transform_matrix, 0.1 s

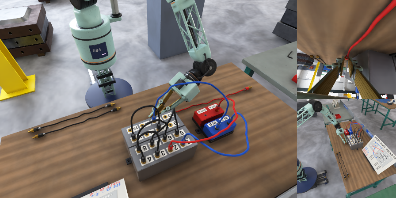R 892 106 37, 16 -85 -50, 98 19 0, 16. Base. Camera 1355 -116 721, -63 26 -73, 41 91 -3
matrix: -0.092 0.983 0.162 0.892 0.489 0.186 -0.852 0.106 -0.867 0.001 -0.498 0.037; gripper: 0.016
base: 0.000 0.000 0.000

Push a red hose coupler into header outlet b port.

matrix: -0.051 0.996 0.078 0.884 0.603 0.093 -0.792 0.120 -0.796 0.007 -0.605 0.060; gripper: 0.000
